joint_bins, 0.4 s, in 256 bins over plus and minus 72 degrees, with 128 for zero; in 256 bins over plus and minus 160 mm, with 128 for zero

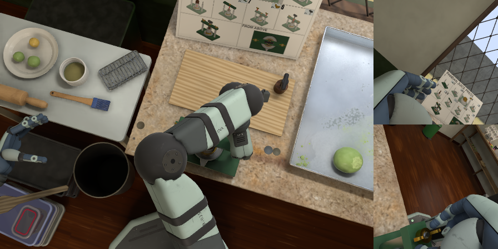R joints 120 -12 -64 103 -69 -59 -172, 341 -378 174, 4 -2 -100, -100 8 -4, 17, tips 13 19 104, 13 60 105, 5 36 62, -8 34 55. L joints 127 56 35 121 -28 -4 13, 482 60 349, -13 -99 5, -98 14 12, 81, tips 13 10 103, 18 -89 104, 3 -89 105, -11 -90 102. Torso joints 687. Base. Camera 249 -194 1093, 21 -7 -98, -32 -95 0

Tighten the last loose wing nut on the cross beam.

134 139 136 124 127 123 149 17 129 136 127 129 120 126 128 128 127 128 128 127 128 128 128 128 128 128 128 255 128 128 128 128 128 128 128 128 128 128 128 128 128 128 128 128
